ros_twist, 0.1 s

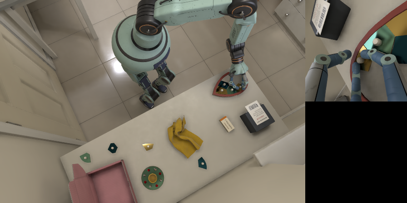R 508 164 796, 69 -37 -62, -56 27 -78, 22, tips 0 -19 147, 17 9 146, -17 10 146. Base. Camera 365 -456 1933, -16 20 -97, 78 63 0

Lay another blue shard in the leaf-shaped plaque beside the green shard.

twist: {linear: {x: -0.024, y: -0.020, z: 0.060}, angular: {x: 0.00, y: 0.00, z: -0.09}}
gripper: {position: 0.022}
thumb: {thumb_x: 0.000, thumb_y: 0.000, thumb_z: 0.000}
index: {index_x: 0.000, index_y: 0.000, index_z: 0.000}
middle: {middle_x: 0.000, middle_y: 0.000, middle_z: 0.000}
cmd_vel: {linear: {x: 0.000, y: 0.000}, angular: {z: 0.00}}
